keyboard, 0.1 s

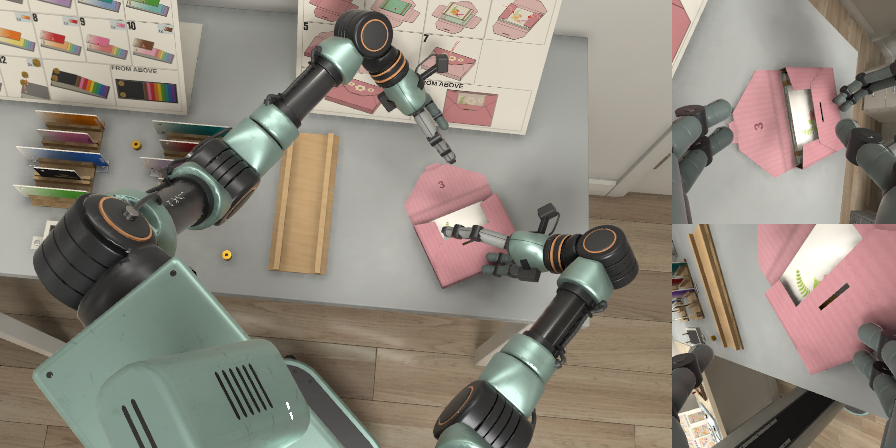R 229 1230 344, -69 68 25, 64 73 -22, 107, tips 0 -63 145, 12 62 146, -12 61 147. L 182 1197 522, 58 68 -44, 10 -60 -80, 78, tips 0 48 146, 12 -47 147, -12 -47 147. Base. Camera 1308, 0 95 30, 100 0 0

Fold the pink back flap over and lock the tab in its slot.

R> z7 L> d2 f2 w1 k1 q3 j2
